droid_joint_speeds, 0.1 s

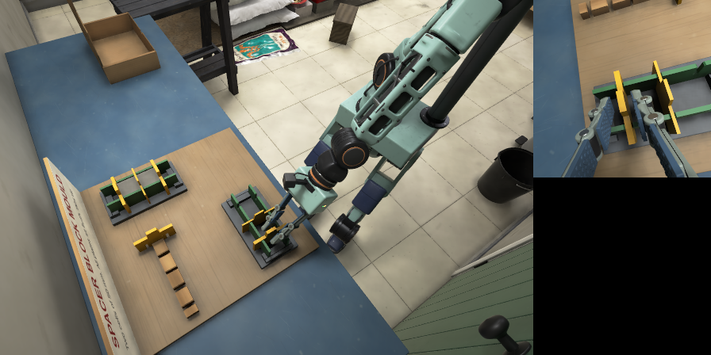R joints -49 24 -40 128 65 0 142, 553 57 88, 58 -11 -81, -18 -98 1, 28. Torso joints 306. Camera 799 233 798, -40 -36 -84, -72 69 5

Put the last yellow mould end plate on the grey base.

[-1.02, 0.23, -1.28, -0.09, -0.19, 0.65, 0.33, 0.80, -0.001]
